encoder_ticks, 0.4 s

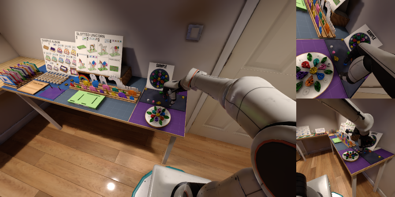R joints -11 -3 121 21 36 -56, 551 173 68, 0 1 -100, 81 58 0, 25, tips 21 34 177, 22 99 178, 8 62 105, -14 57 93, -30 55 85. Torso joints 324. Camera 19 177 611, 68 17 -71, 25 -97 0
1926,2018,3423,2288,2459,1410,25,21,34,177,22,99,178,8,62,105,-14,57,93,-30,55,85,324

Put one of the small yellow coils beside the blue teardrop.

2040,2134,3289,2337,2551,1213,26,22,34,177,22,99,178,8,62,105,-14,57,93,-30,55,85,324
